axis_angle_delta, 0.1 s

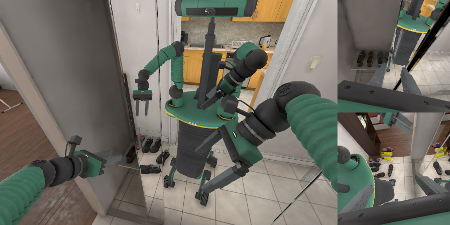R 375 -93 1193, -1 58 -81, 100 -1 -3, 110. L 513 232 1065, 73 -35 -59, -43 -90 1, 39. Base. Camera 120 1 1548, 83 1 -56, 1 -100 0

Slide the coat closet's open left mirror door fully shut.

right position: 0.0 0.0 0.0
left position: 3.6 -3.0 -2.9; rotation: 0.44 0.70 0.56 4.4; gripper: 3.0
base: 0.0 0.0 0.0
